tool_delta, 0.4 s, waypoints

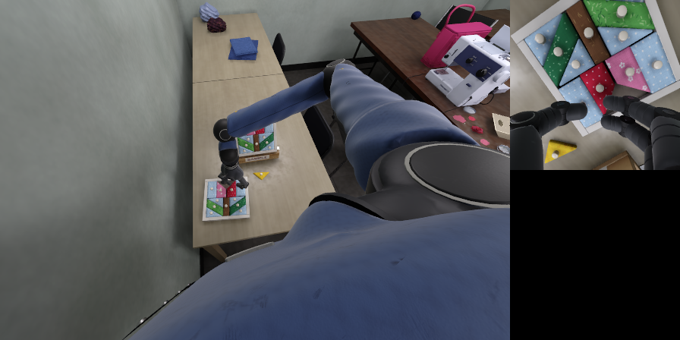R -105 873 459, 0 100 0, -87 0 49, 20, tips 0 -22 159, 15 21 160, -15 20 160. Base. Head -30 58. Camera 928, 0 85 53, 100 0 0

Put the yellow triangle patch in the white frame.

R358421493501500496501t500500500i500500500m500500500 B500500500
